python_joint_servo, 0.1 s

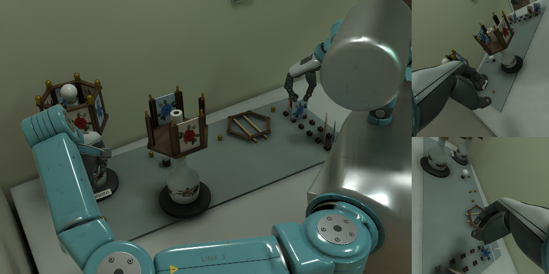R joints 138 111 -117 130 80 -72 12, 374 -424 203, -5 -1 -100, 98 18 -5, 14, tips 16 32 124, 24 61 126, 7 62 125. L joints 102 47 -71 81 104 -77 -25, 579 220 313, 0 0 -100, -50 87 0, 34, tips 15 -22 124, 24 -71 125, 7 -71 125. Torso joints 255. Base. Camera 2 682 927, 43 -67 -60, -86 -51 -5
right.servo_j([2.402, 1.929, -2.035, 2.272, 1.394, -1.253, 0.206])
right.gripper.move(0.014)
right.move_thumb(0.016, 0.032, 0.124)
right.move_index(0.024, 0.061, 0.126)
right.move_middle(0.007, 0.062, 0.125)
left.servo_j([1.776, 0.815, -1.231, 1.414, 1.811, -1.343, -0.435])
left.gripper.move(0.034)
left.move_thumb(0.015, -0.022, 0.124)
left.move_index(0.024, -0.071, 0.125)
left.move_middle(0.007, -0.071, 0.125)
torso.move(0.255)
base.move(0.000, 0.000, 0.000)

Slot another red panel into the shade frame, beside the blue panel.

right.servo_j([2.349, 2.054, -2.016, 2.184, 1.464, -1.237, -0.099])
left.servo_j([1.777, 0.815, -1.232, 1.414, 1.810, -1.343, -0.435])
left.move_thumb(0.016, -0.022, 0.124)
